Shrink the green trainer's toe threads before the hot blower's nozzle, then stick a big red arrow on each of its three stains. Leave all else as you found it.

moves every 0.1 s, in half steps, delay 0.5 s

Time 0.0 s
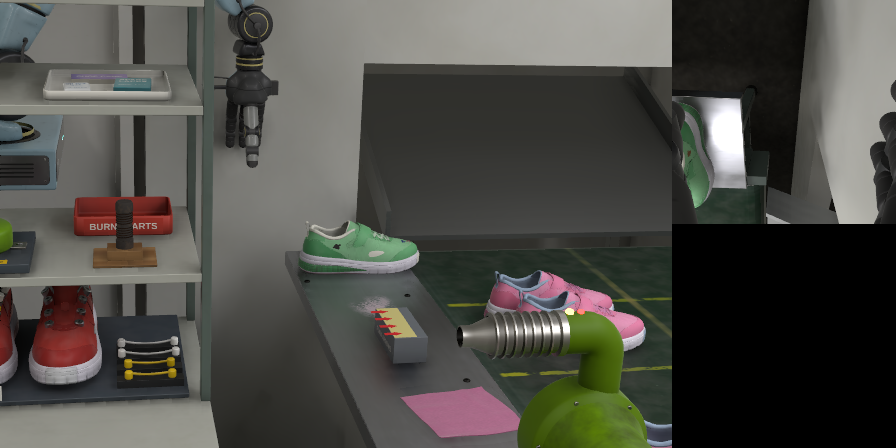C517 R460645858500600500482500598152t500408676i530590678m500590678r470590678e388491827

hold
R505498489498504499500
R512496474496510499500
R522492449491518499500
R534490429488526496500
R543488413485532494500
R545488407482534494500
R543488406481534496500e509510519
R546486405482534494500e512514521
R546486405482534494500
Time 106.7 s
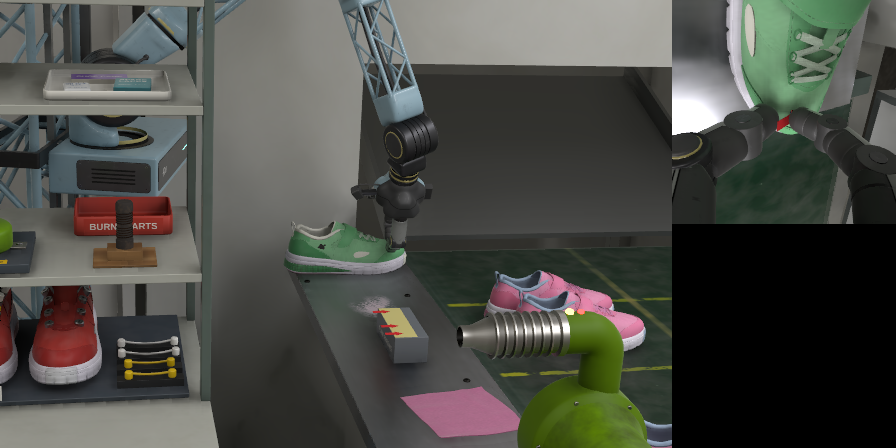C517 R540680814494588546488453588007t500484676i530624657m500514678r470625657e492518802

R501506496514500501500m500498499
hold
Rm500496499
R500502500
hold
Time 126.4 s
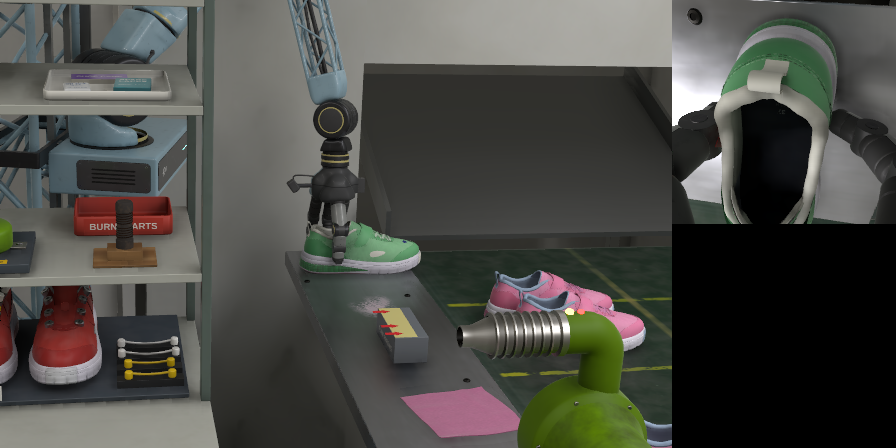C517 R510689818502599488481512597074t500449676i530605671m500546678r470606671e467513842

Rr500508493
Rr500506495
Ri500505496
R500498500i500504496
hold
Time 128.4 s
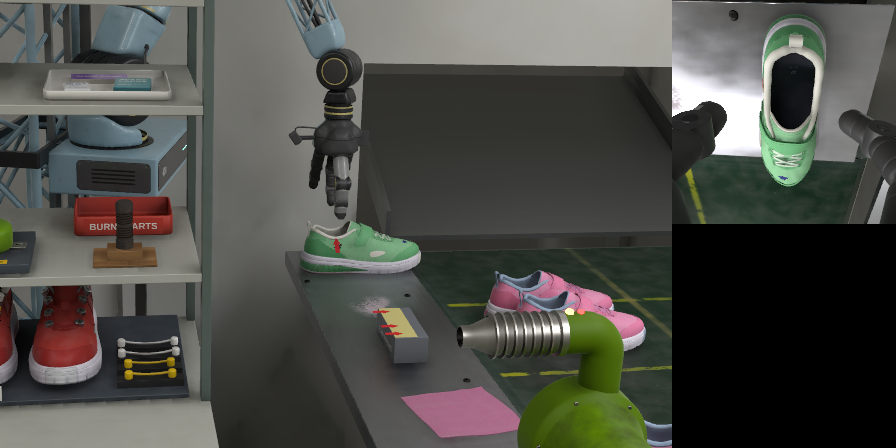C517 R510660814502600496486504599088t500443676i530624657m500554678r470624657e446495833

R516494420520532497500t500512500m500488500
R517502421518534496500t500512500m500488500
R520510418517534493500t500512500m500489500
R519516415516536492500t500513500m500495500
R518520414514536491500t500505500
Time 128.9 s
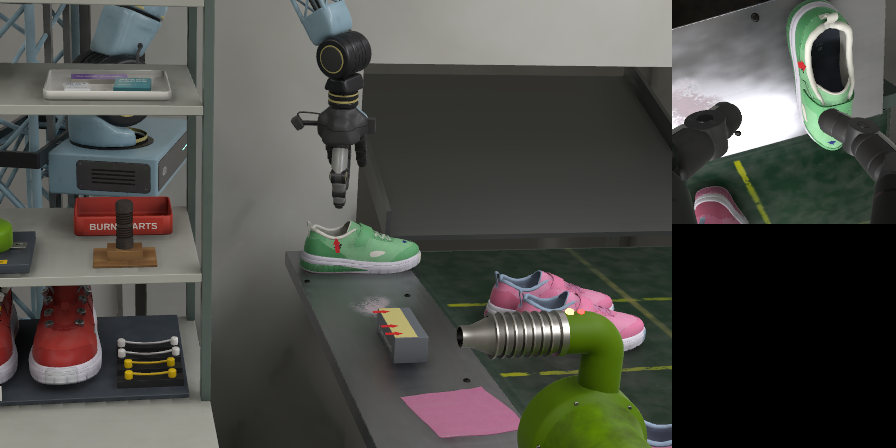C517 R513649796504599514513486598058t500455676i530624657m500537678r470624657e446488813

R515522417513534492500t500504498i500497503m500494498r500497503
R514526416511534491500t500502500i500501500m500498500r500501500
R512526415513536489500t500501500m500499500
R509526413511536488500t500504499i500498502m500497499r500498501
R506526413511536488500t500501500i500499500m500500501r500500499
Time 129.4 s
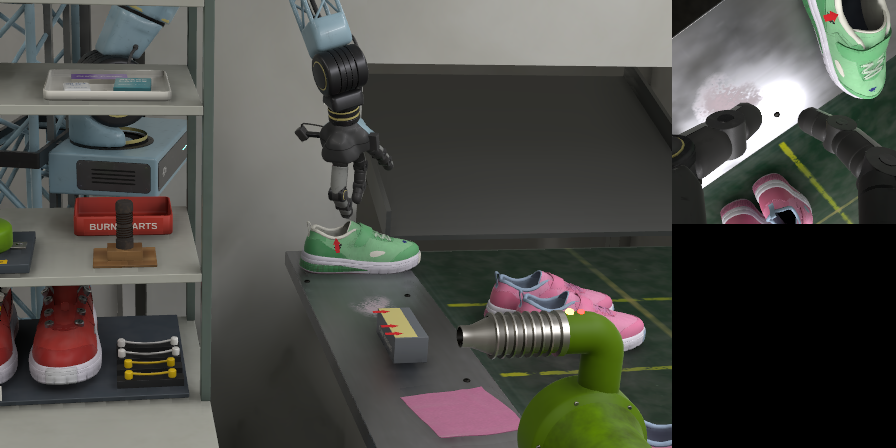C517 R518650776515595527540469586026t500472676i530624657m500521678r470624657e456490799

R504526412509534487500i500501499m500500501r500502498
R502526412511534485500t500502499i500500499m500497499r500503497
R500530408510534483500t500501500i500503497m500501500r500505495
R499534406510534483500t500502500i500505496m500501500r500503497
R498538407508534481500i500505496r500503497
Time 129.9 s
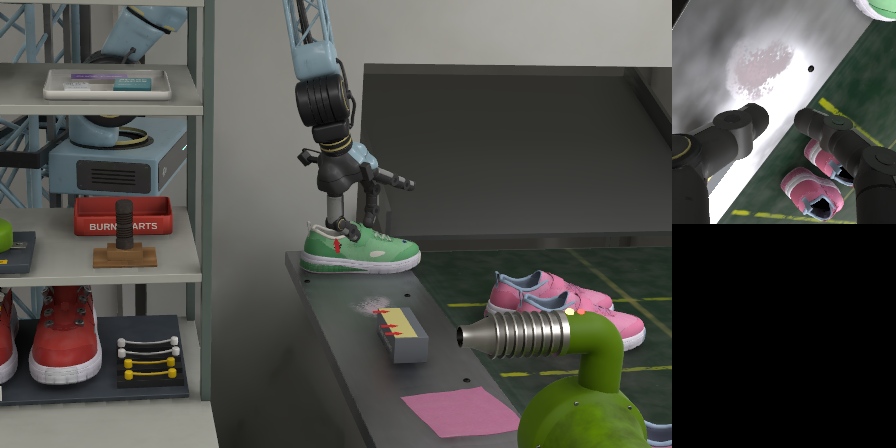C517 R521656754531590531561456565019t500476676i530624658m500518678r470623659e468496785

R498542410510532480500i500505496
R497546412511532478500i500501499r500503497
R498548414509530477500r500503497
R498540432506524482500r500503497
R498528454504518488500e521548454
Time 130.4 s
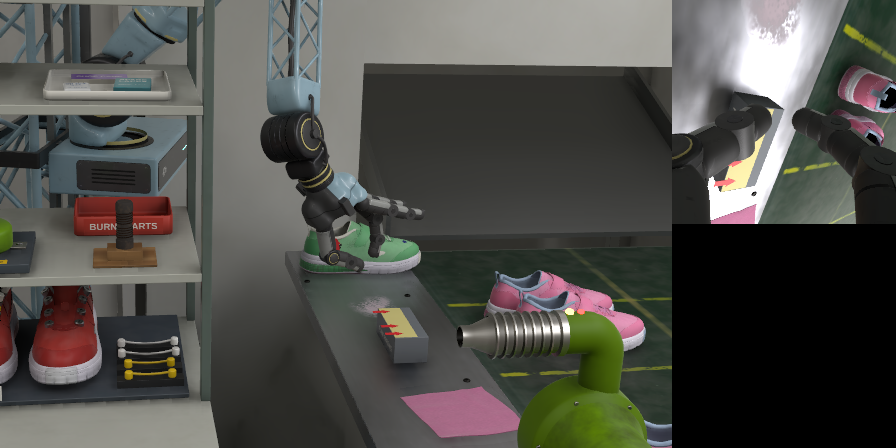C517 R523664731551582527571442540016t500478675i530620661m500517678r470619662e479506767

R499514477r500505496
R500506493500504497500r500506495
hold
Rr500505496
Rr500505496
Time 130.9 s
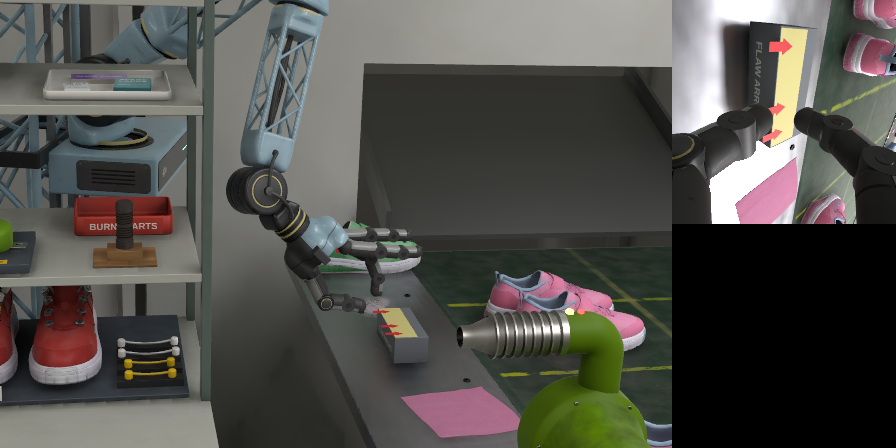C517 R523674709570569517567428516016t500479675i530624657m500518678r470616664e488522745

R499500502
Rr500504496
R499500502r500503497
hold
hold
